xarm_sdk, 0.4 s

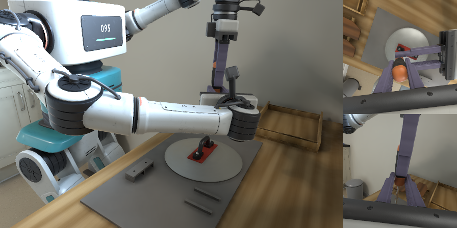R 502 31 221, -35 94 -6, 94 35 0, 27. L 502 32 251, 0 -1 -100, 35 -94 1, 29. Base. Camera 600 -634 416, -31 87 -39, 94 35 3
right.set_servo_cartesian([501.9, 30.5, 221.2, -176.6, -86.6, 107.0])
right.set_gripper_position(178)
left.set_servo_cartesian([501.8, 32.3, 251.2, 179.5, 0.5, 20.3])
left.set_gripper_position(193)
base.move(0.0, 0.0, 0.0)

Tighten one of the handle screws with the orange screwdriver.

right.set_gripper_position(397)
left.set_servo_cartesian([501.6, 32.6, 251.3, 179.5, 0.5, 20.3])
left.set_gripper_position(3)
base.move(-0.1, 0.0, 0.0)
